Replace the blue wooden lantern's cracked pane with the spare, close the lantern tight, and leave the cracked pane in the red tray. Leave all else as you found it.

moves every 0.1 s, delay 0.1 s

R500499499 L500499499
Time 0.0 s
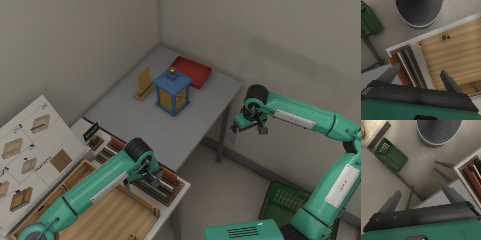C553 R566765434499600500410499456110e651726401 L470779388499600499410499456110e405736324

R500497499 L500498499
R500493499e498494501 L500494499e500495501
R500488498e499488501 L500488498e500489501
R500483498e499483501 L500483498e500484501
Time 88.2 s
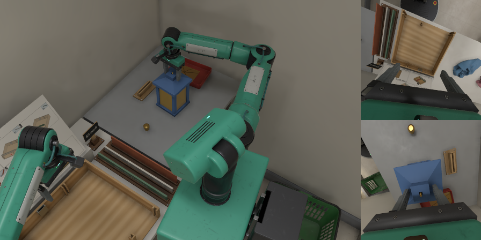C553 R493778527500600500422500563062e582726499 L415729364500600499460499408110e407686273

R499472496501499500500
R496468493501497500497
R489480485500492500500
R482498476500487499500
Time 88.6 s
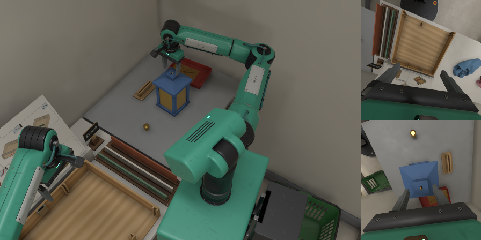C553 R492767525499600501420499560059e581726499 L415728364500600499460499408110e407686273

R475513468500483499500
R471522463499481500500
R471529462499480500500
R473534465500481500500
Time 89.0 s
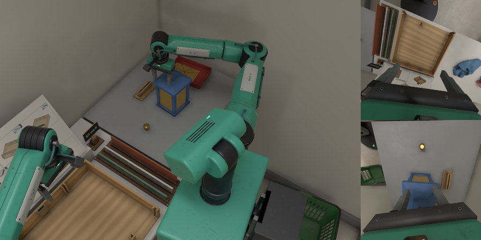C553 R481774511500600500407500538059e574725501 L415729364500600499460499408110e407686273

R476539469500483501500e476500505
R479543472500485501500e475499505
R481545474500486500500e474503506
R481546475500487500500e471507505
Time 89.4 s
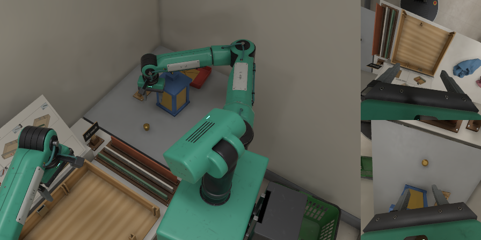C553 R471792498500600501401500513059e564724504 L415729364500600499460499408110e407686273

R482544476499488501500e470507504
R483540478500488501500e472509502
R488529484500491501500e478507502
R493518488500495500500e485505501
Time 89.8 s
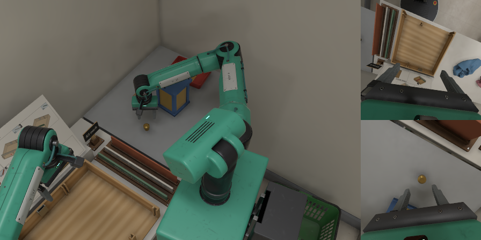C553 R463810489500600500400500495059e552728505 L415729364500600499460499408110e407686273

R497507494500498500500
hold
hold
hold
hold
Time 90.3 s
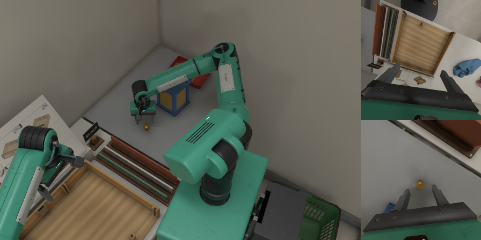C553 R462814487500600500400500492059e548729505 L415728364500600499460499408110e407686273

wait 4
R501499499
hold
hold
R502504500500499500500
R502510500500499500491
R502517500
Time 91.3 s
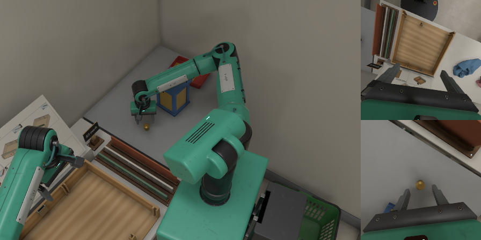C553 R462815487500600500400500492059e548729505 L415729364500600499460499408110e407686273

R502521499500499501493
R502519499
R501513499501500500500
R500506498
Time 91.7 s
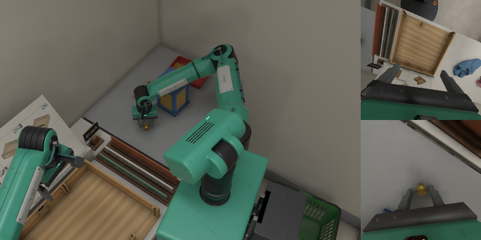C553 R463823487500600500400500491046e547732505 L415729364500600499460499408110e407686273

hold
R500498499
hold
R501499499500500500460
R501499499500500500460
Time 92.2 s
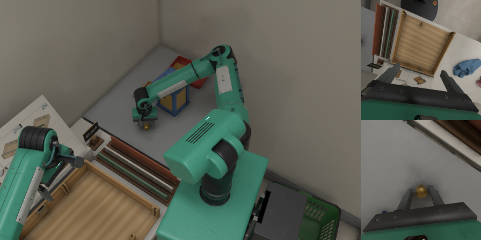C553 R463825487500600500400500491046e546733505 L415729364500600499460499408110e407686273

R500499499500500500460
hold
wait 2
R501499499500500500460
R501499499500500500490
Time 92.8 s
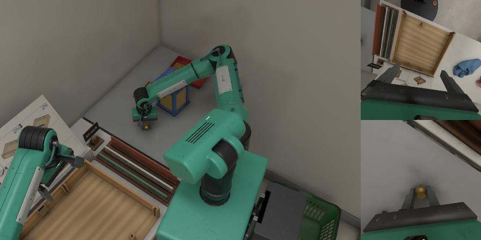C553 R463825487500600500400500491029e546733505 L415729364500600499460499408110e407686273

R501497499500500500490
R501492499500500500490
R500483500
R503470502500498500500
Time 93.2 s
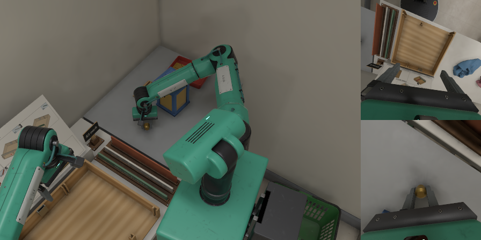C553 R463823487500600500400500491029e546732505 L415729364500600499460499408110e407686273

R507458506500496500500
R511453512500494500500e521485500
R515452517500492500500
R517453520500490500500
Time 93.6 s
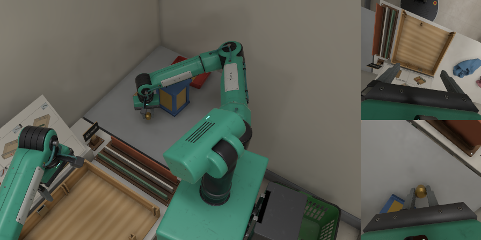C553 R466805492499600500401499484029e554728505 L415728364500600499460499408110e407686273

R518454521500489499500
R519454523501488499500
R520455524501488499500
R521457524500488499500
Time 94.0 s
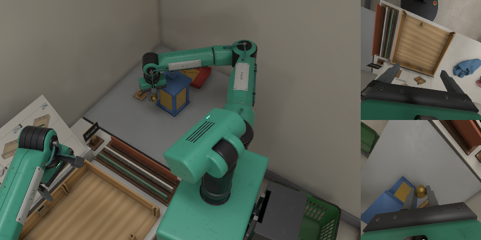C553 R474786502499600500406500467029e566725503 L415729364500600499460499408110e407686273

R522458525500487499500
R524461528500485500500
R525465530500484500500
R526470531500485499500
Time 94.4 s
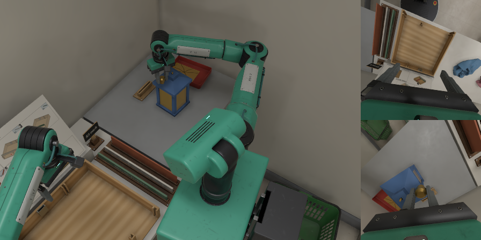C553 R484769514499600500415499448029e574724501 L415729364500600499460499408110e407686273

R525475529501486499500
R519481522501488500500
R512488513501493500500
R505494505501497499500
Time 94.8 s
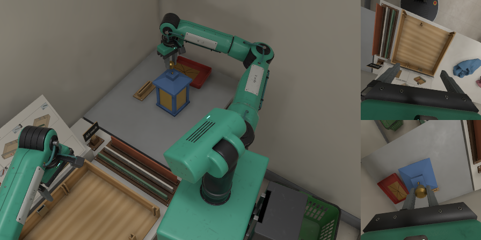C553 R493759526499600500427499432029e579725500 L415729364500600499460499408110e407686273

hold
R500499498
hold
hold
hold
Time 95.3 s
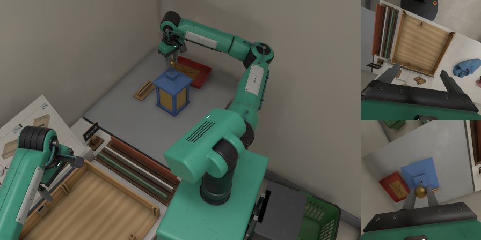C553 R493759527500600501428501431029e580725500 L415729364500600499460499408110e407686273

hold
R501502499500496500500
R501507499500491500500
R501513499500486500500
R502516499500484500500
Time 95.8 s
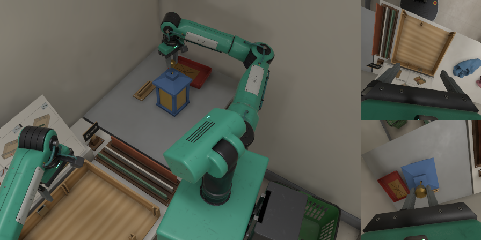C553 R493761527500600501432500426029e580725499 L415729364500600499460499408110e407686273

R501513499500488500500
R501510498500493500500
R501508498500496501500
R501506499
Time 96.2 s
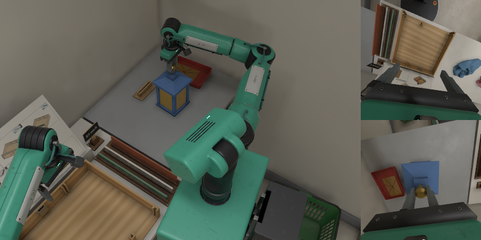C553 R493767527500600500446500416029e581726499 L415729364500600499460499408110e407686273

R501505499500500500500
R501504498
R501502498
R501500498
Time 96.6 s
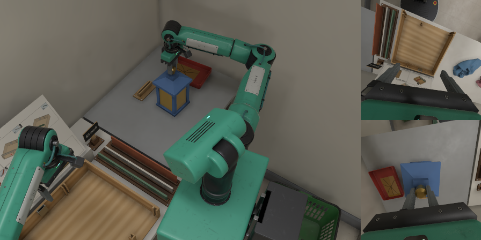C553 R494770527500600500448500415029e582726499 L415729364500600499460499408110e407686273

hold
hold
R501499498500523500500
R501499498500546500500
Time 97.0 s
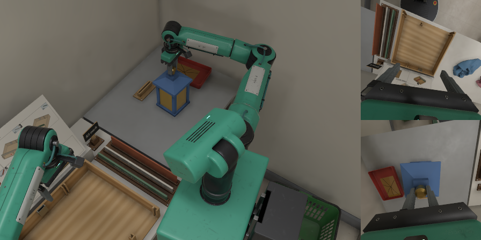C553 R494770527499600500444500417029e582726499 L415729364500600499460499408110e407686273

R500499498500553500500
R500499499500554500500
R500499499500554500500
R500499498501555500500
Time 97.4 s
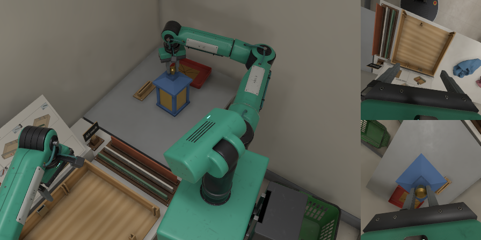C553 R494770527500600500402500482029e582726499 L415728364500600499460499408110e407686273

R500499498501555500500
R501500499501555501500
R501500499501554501500
R500499499501554500500
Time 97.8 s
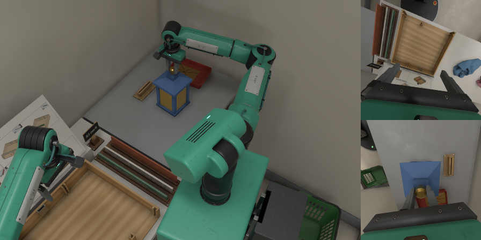C553 R494770527500600500420500560029e582726499 L415729364500600499460499408110e407686273

R500499499501554500500
R500500499501554501500
R500500498501555501500
R500500499501555500500
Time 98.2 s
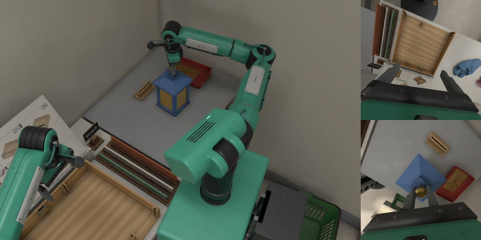C553 R494770527500600500490500599029e582726499 L415729364500600499460499408110e407686273

R500500499501554500500
R500500499501555500500
R500500499501554500500
R501500499501555500500
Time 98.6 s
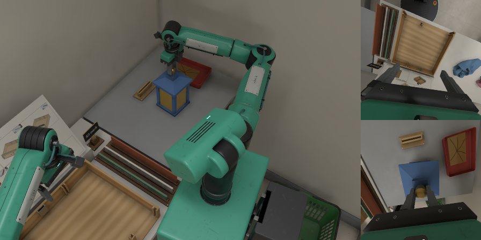C553 R494770527500600499565501576029e581726499 L415729364500600499460499408110e407686273

R501500499501554500500
R500500499501554500500
R500500499501554500500
R500500499501555499500
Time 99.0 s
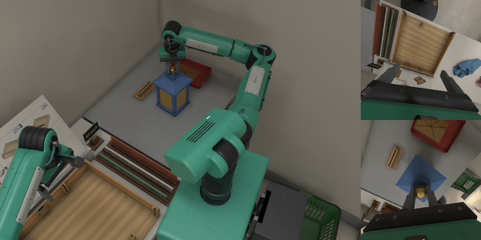C553 R494770527499600499600501504029e582726499 L415729364500600499460499408110e407686273

R501500499501554499500
R501500499501554500500
R501500499501554500500
R501500499501555500500
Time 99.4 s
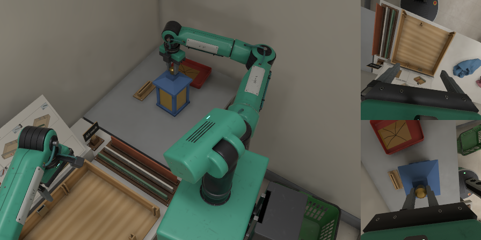C553 R494770527499600500571500430029e582726499 L415729364500600499460499408110e407686273

R501500498501554500500
R500500498501551500500
R500500499501532500500
R500500499500511500500
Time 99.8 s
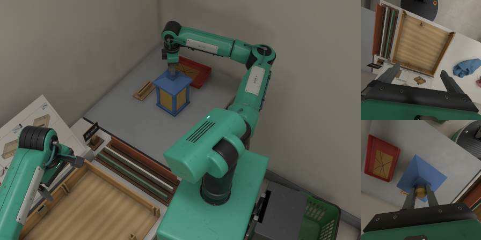C553 R494770527499600500503500400029e582726499 L415729364500600499460499408110e407686273

hold
hold
R501500498501500500512
hold
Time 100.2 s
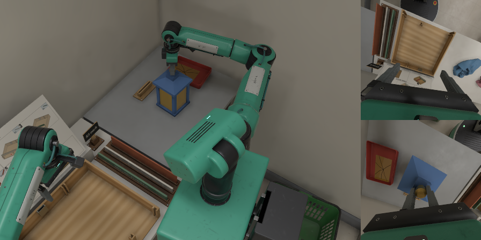C553 R494770527499600500499500400029e582726499 L415728364500600499460499408110e407686273

hold
R500498499
R500498499500496500500
R500498499500477500500
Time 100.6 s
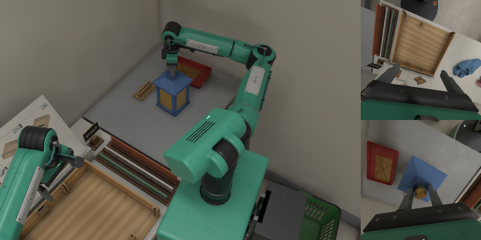C553 R494771527500600500500500400041e582726499 L415729364500600499460499408110e407686273

R501499498500456499500
R501499498500447499500
R500498498500445500500
R500498499500446500500
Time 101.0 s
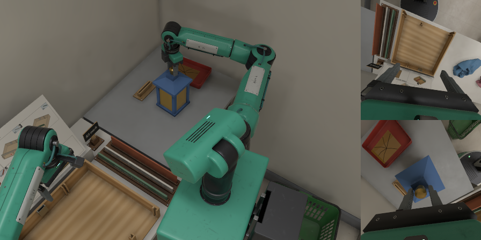C553 R494771527500600500560500420041e582726499 L415729364500600499460499408110e407686273

R501498499500446499500
R501499499500446499500
R500498499500446500500
R501498498499446500500
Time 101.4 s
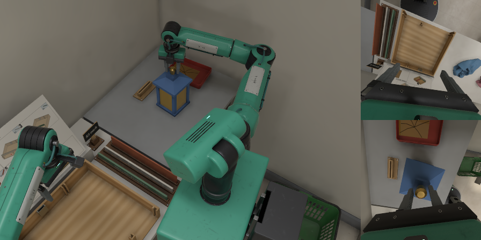C553 R493770527500600501600500499041e582727499 L415729364500600499460499408110e407686273

R501499498499445500500
R501499499500445500500
R500498499500445500500
R500498499500446500500
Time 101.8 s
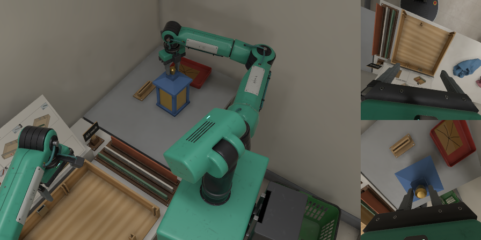C553 R494770527500600500575500566041e582727499 L415729364500600499460499408110e407686273

R501499498500446500500
R501498499500445500500
R501498499500445500500
R500499498500445500500
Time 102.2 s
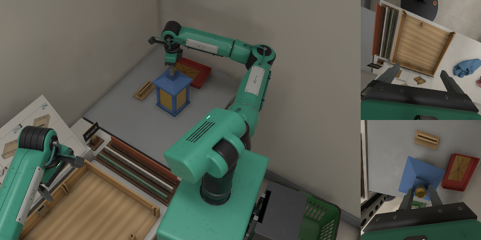C553 R494770527500600500503500600041e582727499 L415729364500600499460499408110e407686273

R500499498500446500500
R500498499500446500500
R501498499500446499500
R501499498500445499500
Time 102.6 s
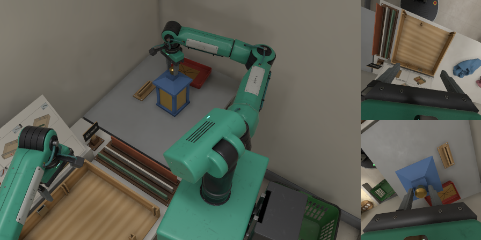C553 R494770527500600500422500563041e582727499 L415729364500600499460499408110e407686273

R500499498500446500500
R500498499500446500500
R501498499500446499500
R501498498499445499500
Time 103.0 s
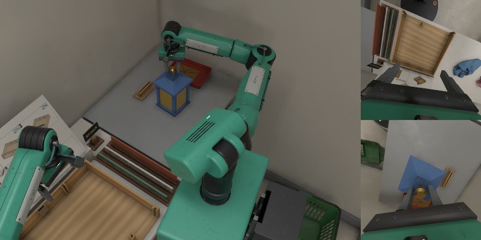C553 R494770527500600501400500497041e582727499 L415729364500600499460499408110e407686273

R501498498499445500500
R500498499500445500500
R501499499500449500500
R501499498500468500500
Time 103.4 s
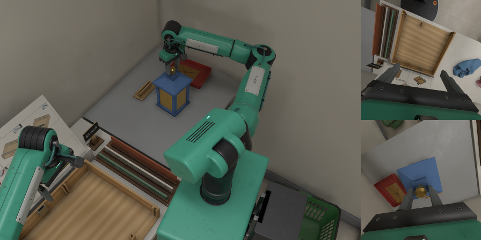C553 R494770527500600500434500425041e582727499 L415729364500600499460499408110e407686273

R501499499500489500500
R500498499
hold
hold
